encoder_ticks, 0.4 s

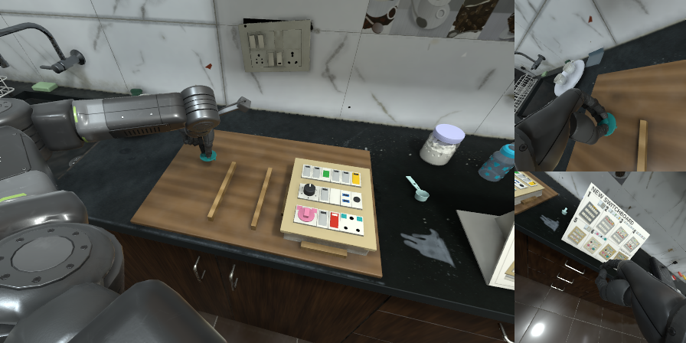R joints 94 108 -74 119 101 -69 -4, 320 -457 222, 0 0 -100, 96 27 0, 0, tips 33 78 95, 28 110 121, 5 40 64, -10 38 59, -22 38 55. L joints 68 84 -75 116 48 -88 97, 394 494 83, 0 0 -100, -45 -89 0, 6, tips 15 -35 124, 24 -57 126, 7 -57 125, -9 -40 59, -21 -40 54. Torso joints 309. Base. Head 38 44. Camera 68 51 541, 54 44 -72, 61 -79 -2
3113,3276,1206,3399,3193,1266,2006,0,33,78,95,28,110,121,5,40,64,-10,38,59,-22,38,55,2825,3005,1200,3364,2591,1043,3157,6,15,-35,124,24,-57,126,7,-57,125,-9,-40,59,-21,-40,54,309,0,0,2048,2480,2553

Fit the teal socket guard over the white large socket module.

3112,3276,1203,3400,3192,1269,2006,0,33,78,95,28,110,121,5,40,65,-10,38,59,-22,38,55,2895,2987,1203,3493,2635,1114,2939,0,18,-58,115,22,-45,121,5,-45,119,-10,-41,57,-22,-42,51,310,0,0,2048,2479,2553
